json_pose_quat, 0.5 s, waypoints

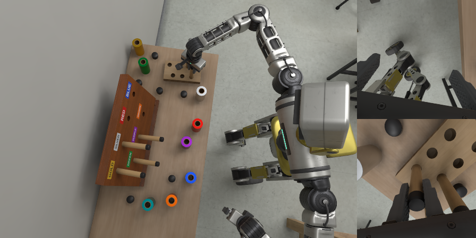R 381 -426 127, 0 0 -100, 68 -73 0, 21. L 300 280 181, 0 0 -100, 73 -68 0, 110. Base. Camera 512 81 1228, -3 -23 -97, -99 13 0
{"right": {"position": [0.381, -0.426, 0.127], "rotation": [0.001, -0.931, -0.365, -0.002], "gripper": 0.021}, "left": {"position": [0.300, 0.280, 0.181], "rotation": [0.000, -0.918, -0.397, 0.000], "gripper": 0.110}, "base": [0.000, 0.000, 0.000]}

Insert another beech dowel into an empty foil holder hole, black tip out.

{"right": {"position": [0.385, -0.420, 0.193], "rotation": [-0.011, -0.928, -0.372, -0.010], "gripper": 0.010}}
